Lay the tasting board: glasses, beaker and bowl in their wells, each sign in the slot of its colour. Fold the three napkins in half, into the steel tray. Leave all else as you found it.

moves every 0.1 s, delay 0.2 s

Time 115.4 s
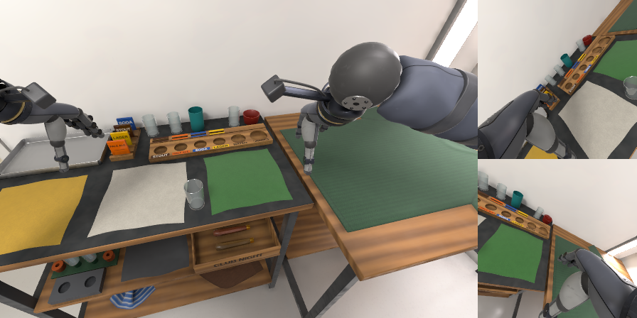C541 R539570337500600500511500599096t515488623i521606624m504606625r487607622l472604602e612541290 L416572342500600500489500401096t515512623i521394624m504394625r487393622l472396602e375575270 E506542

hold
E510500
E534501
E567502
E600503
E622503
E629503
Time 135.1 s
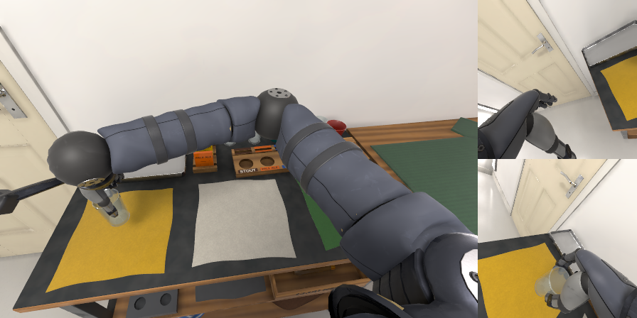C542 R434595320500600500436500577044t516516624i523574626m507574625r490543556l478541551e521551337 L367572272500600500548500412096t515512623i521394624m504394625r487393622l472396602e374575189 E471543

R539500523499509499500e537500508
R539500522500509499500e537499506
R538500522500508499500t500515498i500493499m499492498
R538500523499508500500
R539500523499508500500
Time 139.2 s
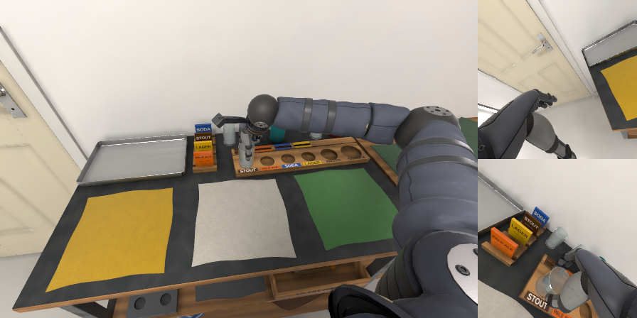C542 R510609378500600497484503599044t515516624i524574626m506574625r490543556l478541551e592557331 L367572272500600500548500412096t515512623i521394624m504394625r487393622l472396602e374575189 E471543

R500504499
R500500500
hold
hold
hold
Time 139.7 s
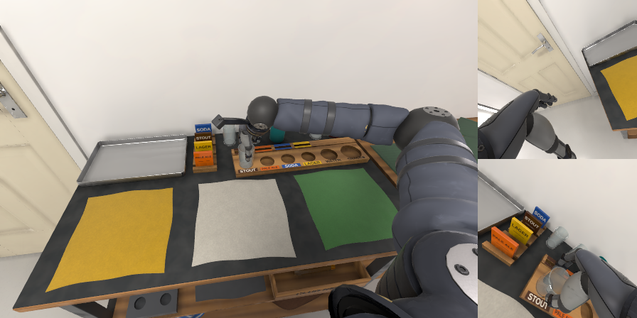C542 R510610378500600497484503599044t515515624i524574626m506574625r490543556l478541551e592558331 L367572272500600500548500412096t515512623i521394624m504394625r487393622l472396602e374575189 E471543

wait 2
Rt502514498m500493498
Rt501506499i500497499m500497499
Rt500499500i500501500m500501500
Rt499498500i500502500m500502500
R501500500t499498500i500503500m500503500
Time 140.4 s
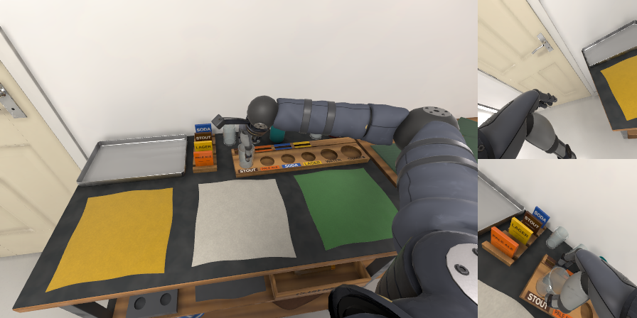C542 R510610378500600497484503599045t516515624i524574626m506574625r490543556l478541551e592557331 L367572272500600500548500412096t515512623i521394624m504394625r487393622l472396602e374575189 E471543

Rt500497500i500504500m500504500
Rt500492500i500511500m500510500r500498502l500499502
Rt500491500i500513500m500512500r500498506l500498505
Rt500494500i500510500r500500505
Rr500500503
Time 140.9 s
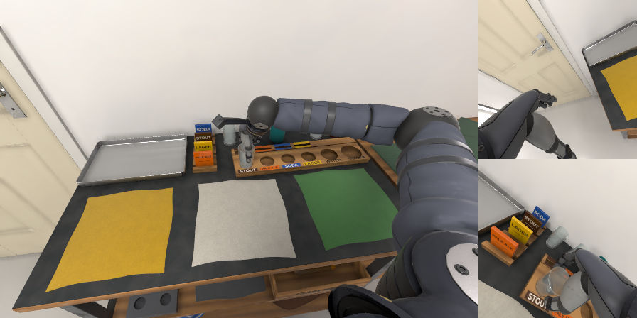C542 R510610378500600497484503599060t515508625i524583626m506582625r490541557l478541552e592557331 L367572272500600500548500412096t515512623i521394624m504394625r487393622l472396602e374575189 E471543

Ri500501500r500500502l501500502
Rr500500502
Rr500500503l500500502
Rl500500502
Rr500500502
Rl500500502
Rr500499501
Rr500499501
Rl501500500
hold
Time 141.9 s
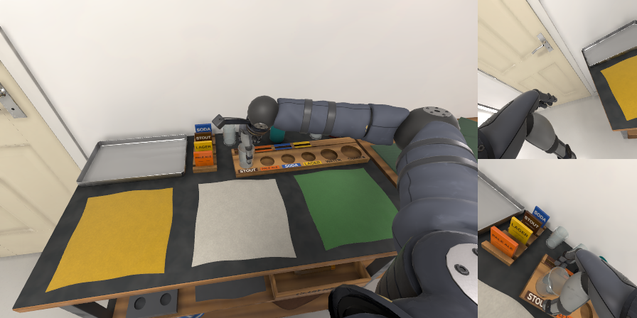C542 R510610378500600497484503599071t515504624i524590626m506589625r490540566l478539560e592557331 L367572272500600500548500412096t515512623i521394624m504394625r487393622l472396602e374575189 E471543

R500497500
R500492500
R500486499
R500481500
R499476503500504501500
R497474508500509500500
R493480515500512500500
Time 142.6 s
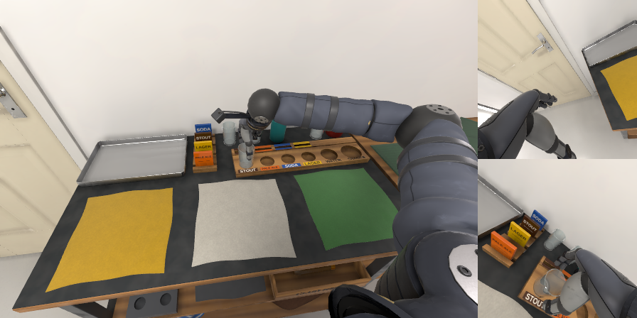C542 R510605378500600497484503599071t515504624i524590626m506589625r490540566l479539559e592556331 L367572272500600500548500412096t515512623i521394624m504394625r487393622l472396602e374575189 E471543

R490489522500514500500
R489496526501514499500
R488499527501514499500e470497512
R488501528501514500500e469496511
R488501528501514500500
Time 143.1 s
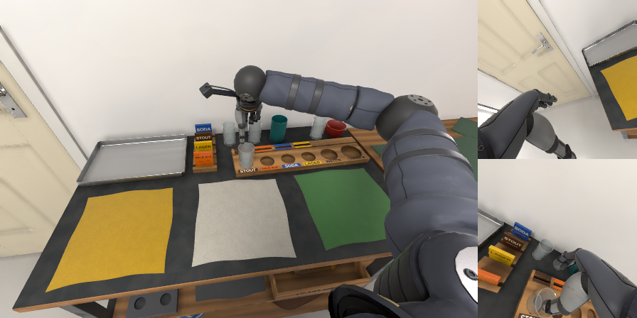C542 R506596387499600497506503600071t515504624i524590626m506589625r490540566l479539559e582554336 L367572272500600500548500412096t515512623i521394624m504394625r487393622l472396602e374575189 E471543

R489501527501514499500
R489501527501514499500
R488503527501514500500
R488504527501513500500
R491509522501509500500
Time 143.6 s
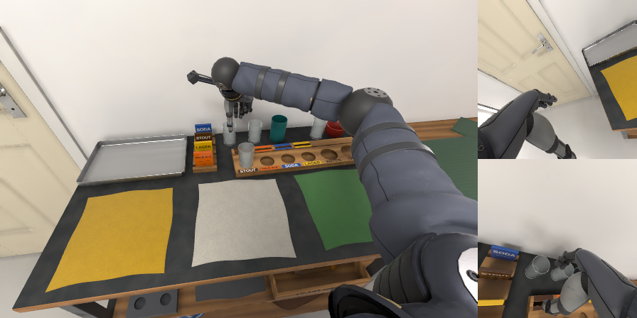C542 R500596403500600498532502595071t515504624i524590626m506589625r490540566l479539559e564553341 L367572272500600500548500412096t515512623i521394624m504394625r487393622l472396602e374575189 E471543

R494514515
R498515508
R500512504
R500508501
hold
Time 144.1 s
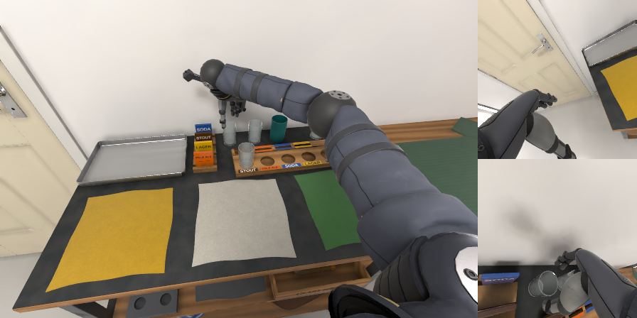C542 R496602413499600499545501589071t515504624i524590626m506589625r490540566l479539559e551555342 L367572272500600500548500412096t515512623i521394624m504394625r487393622l472396602e374575189 E471543

hold
hold
hold
hold
R500502500i500501500m500499500
R500505500t500505500i500499500m500497500r500500499
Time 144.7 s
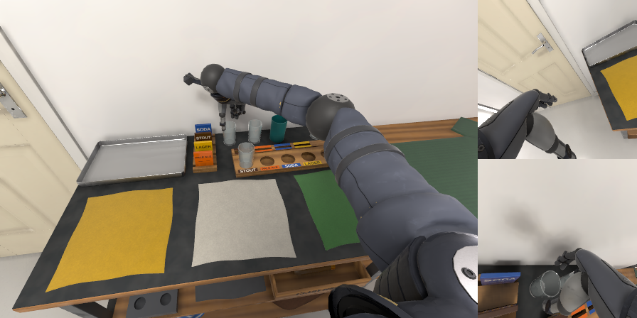C542 R496604413499600499545501590071t515504624i524590626m506589625r490540566l479539559e550556342 L367572272500600500548500412096t515512623i521394624m504394625r487393622l472396602e374575189 E471543

R500509500501500499500t500501500m500499501r500500501
R500512500t500504500m500498500r499500500
R500513500t500499500m500501500r500500501e499503500
R500512500500499500500e500502500
R500509500t500498500
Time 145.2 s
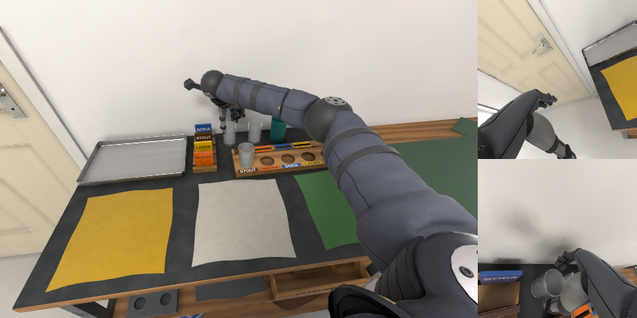C542 R496608413500600500544500590066t515507625i524589626m506587625r490540566l479539559e550558342 L367572272500600500548500412096t515512623i521394624m504394625r487393622l472396602e374575189 E471543

R500507500
R500504500
R500501500
hold
Rt500504500i500498500m500496500
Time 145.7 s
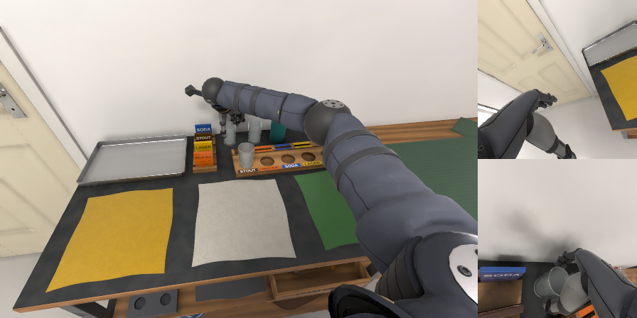C542 R496612413500600500544500590068t515506625i524589626m506588625r490540566l479539559e550560342 L367572272500600500548500412096t515512623i521394624m504394625r487393622l472396602e374575189 E471543

Rt500511500i500490500m500488500
Rt500511500m500488500
Rt500511500i500490500m500488500
Rt500497500m500495500
Ri500494500m500501500
Rt500502499i500498499m500499499
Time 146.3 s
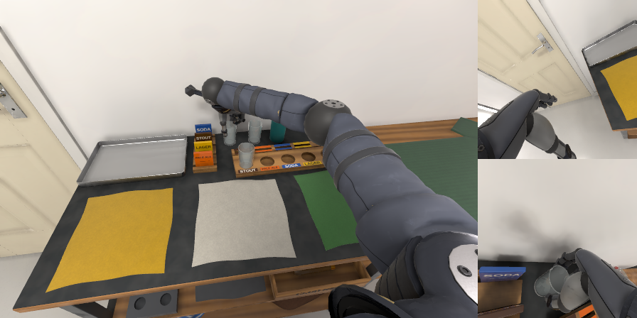C542 R496612413500600500544500590048t515515625i524579626m506576625r490540566l479539559e550560342 L367572272500600500548500412096t515512623i521394624m504394625r487393622l472396602e374575189 E471543

Rt501510499i500497499m500496499r500500498l500500499
Rt501516498i499495499m500493498r500500497l500500497
Rt501515498i499493499m500493498
Ri499491499m500492498r500500497
Rt500514498r500500497l501501498
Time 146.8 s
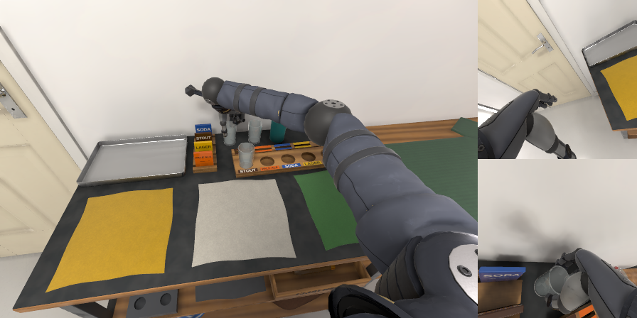C542 R496612413500600500544500590045t515515624i524575625m506575625r490540565l479539558e550560342 L367572272500600500548500412096t515512623i521394624m504394625r487393622l472396602e374575189 E471543

Rr500500497l501501498
Rr500500497l501501498
Ri499493499r500500497l500500498
hold
Rt501515498r500501497l500500498
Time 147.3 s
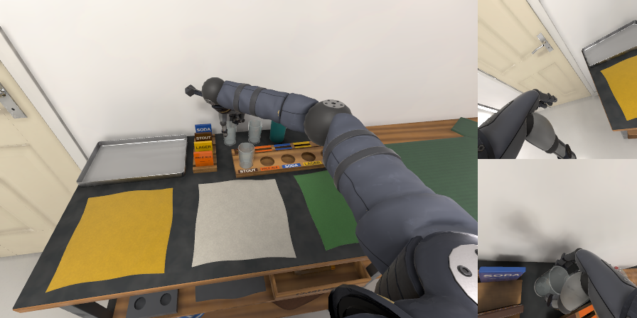C542 R496612413500600500544500590044t515515624i524574625m507574625r490540561l479540555e550560342 L367572272500600500548500412096t515512623i521394624m504394625r487393622l472396602e374575189 E471543

R500499500
R500495500
R500489499r499501499l500501499
R500481499
R502475498
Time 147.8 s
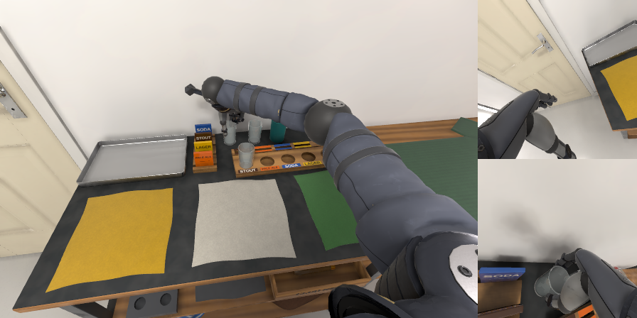C542 R496611413500600500544500590044t515515624i524574625m507574625r491541557l479540552e550559342 L367572272500600500548500412096t515512623i521394624m504394625r487393622l472396602e374575189 E471543

R507472498r500502499l500501499
R514472497
R524481497
R531491497e530495498
R535498496e534496496
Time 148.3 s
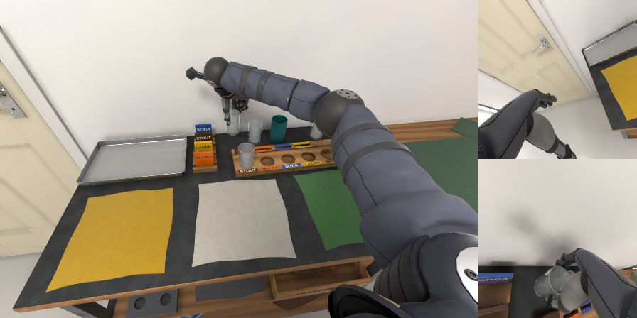C542 R500598412500600500544500590044t515515624i524574625m507574625r490543556l478542551e554554342 L367572272500600500548500412096t515512623i521394624m504394625r487393622l472396602e374575189 E471543

R534499494
R531500487
R527500480
R521501473
R515501469
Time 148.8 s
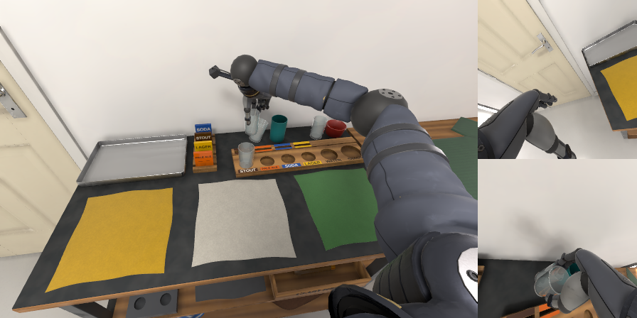C542 R517597407500600500544500590044t515515624i524574625m507574625r490543556l478542551e572553339 L367572272500600500548500412096t515512623i521394624m504394625r487393622l472396602e374575189 E471543

R513501467
R512501467
R512502468e521498490
R512504469e519497490
R509510476
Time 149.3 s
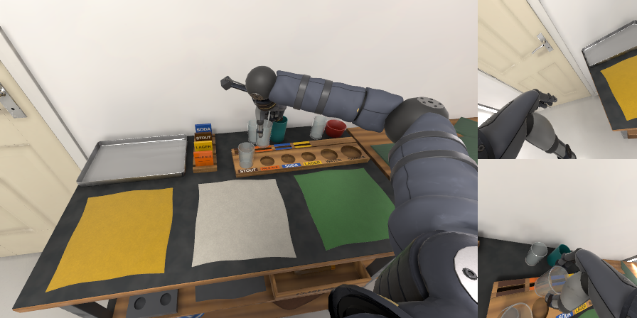C542 R526597390500600501544499590044t515515624i524574625m507574625r490543556l478542551e587554334 L367572272500600500548500412096t515512623i521394624m504394625r487393622l472396602e374575189 E471543

R506515484
R503516492
R501513498
R500507500
hold
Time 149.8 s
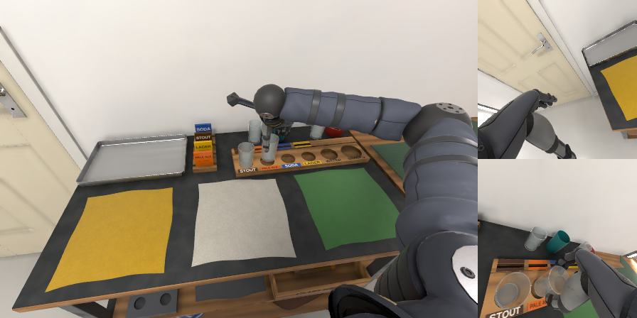C542 R529604381500600500544500590044t515515624i524574625m507574625r490543556l478542551e594555330 L367572272500600500548500412096t515512623i521394624m504394625r487393622l472396602e374574189 E471543

hold
hold
R500501500
R499503499501501501500
R499504498
R500504499500500501500
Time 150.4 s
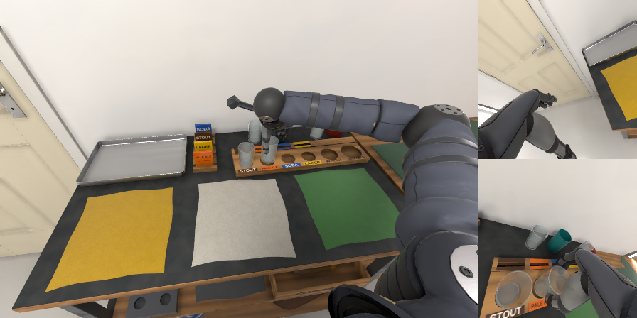C542 R529605381500600500544500590044t515515624i524574625m507574625r490543556l478542551e594555330 L367572272500600500548500412096t515512623i521394624m504394625r487393622l472396602e374574189 E471543

R500503500
R500503500
R500504500
R500504500
R500503499
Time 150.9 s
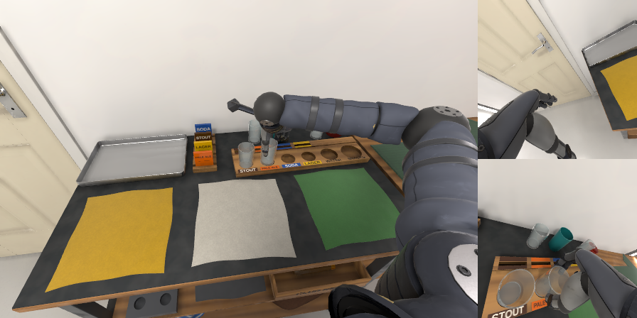C542 R529608381499600501544500590044t515515624i524574625m507574625r490543556l478542551e594556329 L367572272500600500548500412096t515512623i521394624m504394625r487393622l472396602e374574189 E471543

R500503499
R500503500
R500503500
R500503500
hold
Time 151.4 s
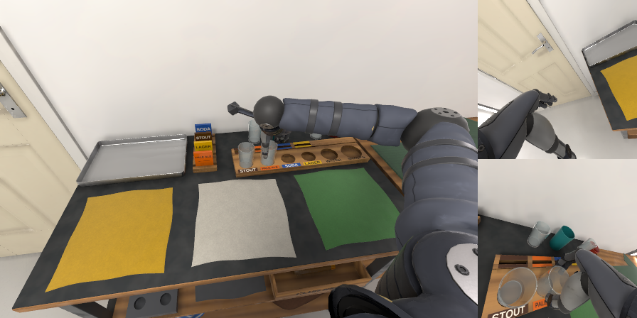C542 R529610381499600501544500590044t515515624i524574625m507574625r490543556l478542551e594557329 L367572272500600500548500412096t515512623i521394624m504394625r487393622l472396602e374574189 E471543

R501502500500500500500
hold
hold
R500500500
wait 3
R500500500
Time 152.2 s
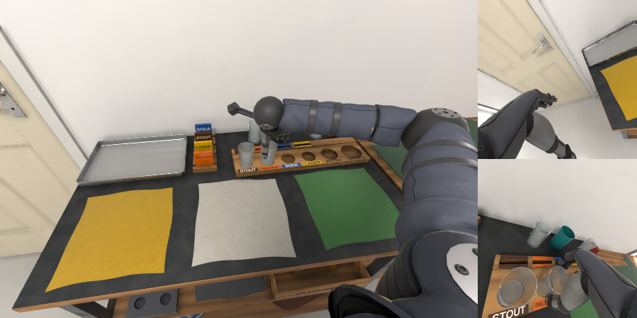C542 R529610381499600501544500590044t515515624i524574625m507574625r490543556l478542551e594557329 L367572272500600500548500412096t515512623i521394624m504394625r487393622l472396602e374575189 E471543

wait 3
Rt502512499i500494499m499494499
Rt501505500i500498500m500498500
Rt500499500i500501500m500501500
Rt500498500i500502500m500502500
Rt500497500i500503500m500503500
Rt500496500i500504500m500504500
Rt500490500i500512500m500512500r500499502l500499501
Rt500493500r500498506l501498505
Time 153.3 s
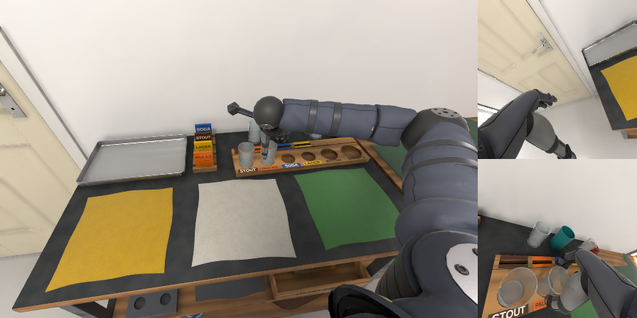C542 R529610381499600501544500590050t515512625i524577626m506577625r490543556l478542551e594557329 L367572272500600500548500412096t515512623i521394624m504394625r487393622l472396602e374574189 E471543

Rr500498504l500498504
Rr500497504l501498506
Rr500498504
Rl501499504
hold
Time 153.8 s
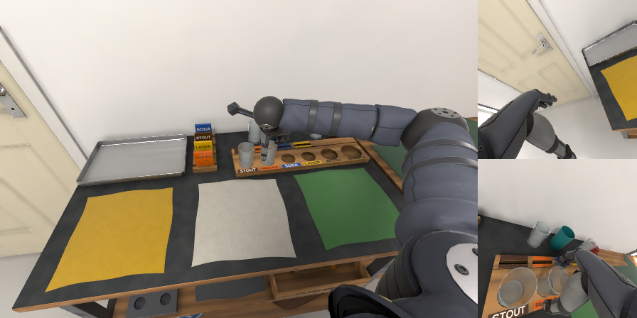C542 R529610381499600501544500590068t515505625i524588626m506588625r490540561l478539556e594557329 L367572272500600500548500412096t515512623i521394624m504394625r487393622l472396602e374574189 E471543

Rt500501500r500501502
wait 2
R500496500
R501492500r500500501
R501484500
R500477500
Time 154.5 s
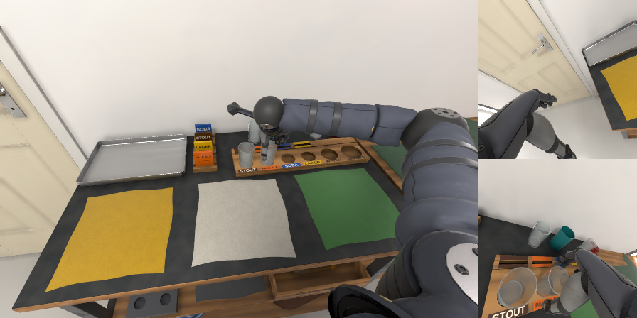C542 R529609381499600501544500590068t515505625i524588626m506588625r490540565l479539559e594557329 L367572272500600500548500412096t515512623i521394624m504394625r487393622l472396602e374574189 E471543

R498473506
R496474514
R494482524
R491492530500500499500
R491498533
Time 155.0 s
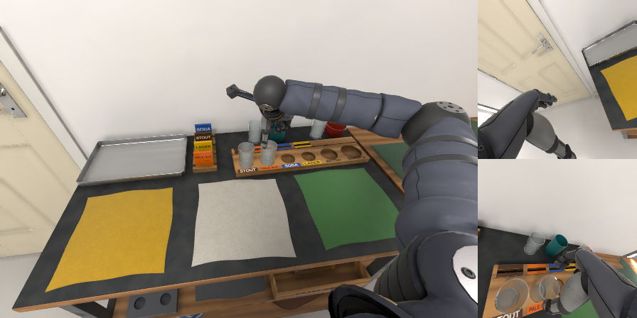C542 R528597384499600501544500590068t515505625i524588626m506588625r490540566l479539559e593554331 L367572272500600500548500412096t515512623i521394624m504394625r487393622l472396602e374574190 E471543

R491500534500500499500e478496511
R491500534
R491500534500500500500
R492502533
R492506532
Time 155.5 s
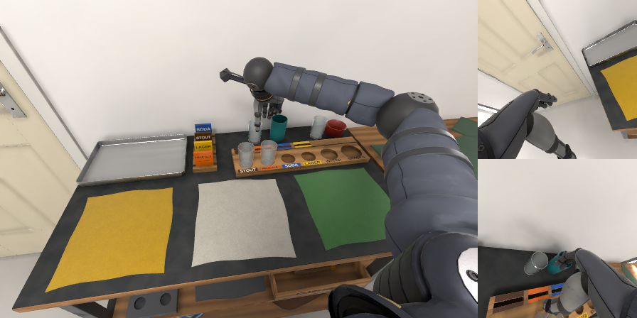C542 R523595401500600500544500590068t515505625i524588626m506588625r490540566l479539559e582553336 L367572272500600500548500412096t515512623i521394624m504394625r487393622l472396602e374575189 E471543

R494516524
R496527514
R499530506
R500527502
R500521501e499505500
